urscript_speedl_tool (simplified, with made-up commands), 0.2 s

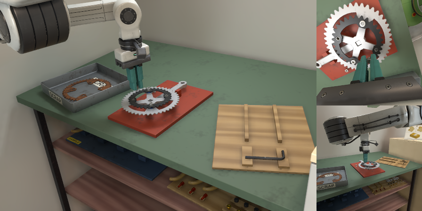R -109 475 1003, 0 100 0, -84 0 -55, 11. Base. Camera 575, -4 48 87, 100 9 0

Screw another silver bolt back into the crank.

speedl(in_tool([0.034, 0.070, 0.001, 0.01, 0.00, -0.43]), a=5)
rq_move(255)
set_base([0.000, 0.000, 0.00])
